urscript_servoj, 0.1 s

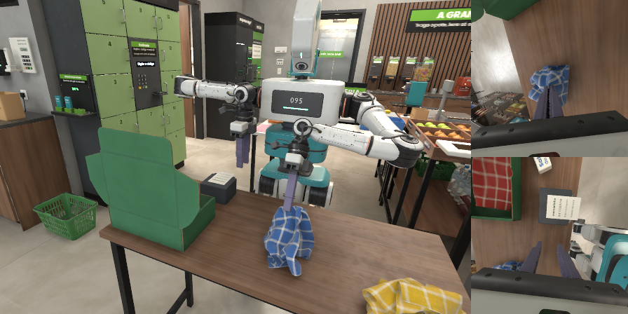R joints 103 42 -93 125 101 -89 -5, 348 -140 182, 0 0 -100, -100 5 0, 40. L joints 73 28 -81 117 49 -96 172, 478 74 115, 47 1 -88, -88 2 -47, 3. Torso joints 403. Base. Camera 1186 205 558, -85 -38 -36, -42 91 2
servoj([1.7928, 0.7389, -1.6189, 2.1762, 1.7624, -1.5594, -0.0857]) # right
rq_move(176) # right
servoj([1.2738, 0.4818, -1.4059, 2.0366, 0.8574, -1.6774, 3.0095]) # left
rq_move(249) # left
set_torso([0.403])
set_base([0.000, 0.000, 0.0000])

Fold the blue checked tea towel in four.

servoj([1.7915, 0.7389, -1.6199, 2.1766, 1.7607, -1.5586, -0.0852]) # right
servoj([1.1501, 0.4726, -1.3555, 2.0952, 0.7304, -1.7424, 3.0057]) # left
rq_move(245) # left
set_base([0.000, 0.000, 0.0002])
